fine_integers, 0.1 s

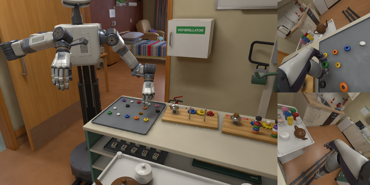R 625 21 329, 0 0 -100, 100 0 0, 96, tips 15 -12 123, 21 106 124, 4 106 125, -13 107 122, -28 104 102. L 399 415 82, 0 -1 -100, -98 21 0, 22, tips 15 -28 124, 24 -65 126, 7 -65 125, -9 -40 59, -21 -40 54. Base. Camera 1531 250 640, -92 10 -39, 11 99 -2
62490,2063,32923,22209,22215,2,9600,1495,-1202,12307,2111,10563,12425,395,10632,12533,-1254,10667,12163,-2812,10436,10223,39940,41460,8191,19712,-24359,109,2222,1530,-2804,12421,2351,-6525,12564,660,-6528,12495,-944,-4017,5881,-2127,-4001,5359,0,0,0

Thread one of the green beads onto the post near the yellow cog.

62463,2059,32935,22207,22218,1,9600,1492,-1201,12307,2113,10562,12425,393,10631,12533,-1256,10666,12164,-2813,10435,10223,42604,46599,9891,21926,-22522,-12,755,1599,-3760,12175,2264,-5973,12433,642,-5996,12302,-948,-4096,5725,-2115,-4071,5254,-1,0,1
